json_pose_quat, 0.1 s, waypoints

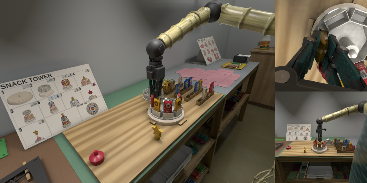R 763 -233 902, -1 1 -100, -79 61 1, 15. Base. Camera 734 480 1246, 16 -89 -42, -99 -15 -5
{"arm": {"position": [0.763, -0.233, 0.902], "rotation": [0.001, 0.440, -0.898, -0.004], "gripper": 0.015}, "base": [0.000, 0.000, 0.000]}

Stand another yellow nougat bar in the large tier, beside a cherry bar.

{"arm": {"position": [0.763, -0.233, 0.896], "rotation": [0.000, 0.437, -0.900, -0.003], "gripper": 0.008}}
